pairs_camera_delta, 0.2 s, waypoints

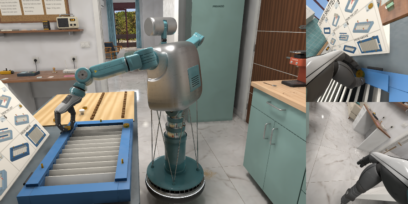R 152 -123 1995, 9 95 29, -84 -8 54, 96, tips 15 -12 123, 21 106 124, 4 106 125. L -361 104 917, 3 94 33, 62 -28 74, 20, tips 15 -28 124, 21 -66 126, 4 -61 125. Base. Camera 1340, -2 -94 -33

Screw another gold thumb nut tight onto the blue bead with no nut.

R: position x=+0 y=+0 z=+0 | L: position x=-1 y=+0 z=+1 rotation rx=+0.4 ry=+19.5 rz=+6.8 grip=-17 thumb thumb_x=+1 thumb_y=-19 thumb_z=-5 index index_x=-1 index_y=+15 index_z=-5 middle middle_x=+0 middle_y=+5 middle_z=-3 | base forward=+0 left=+0 turn_left=+0.0
